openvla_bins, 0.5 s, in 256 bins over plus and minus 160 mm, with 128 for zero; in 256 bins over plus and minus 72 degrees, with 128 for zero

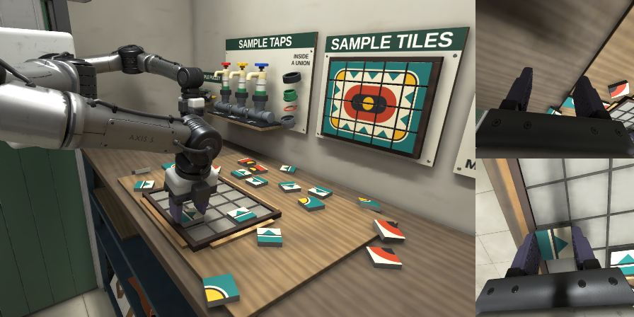R -107 110 612, -18 84 52, 81 -18 57, 47. L -173 -126 1073, -2 95 32, 72 23 -65, 60. Base. Camera 352, 2 -95 -32

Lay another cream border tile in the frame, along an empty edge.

128 133 130 128 128 128 168 128 128 128 128 128 128 163 128 128 128
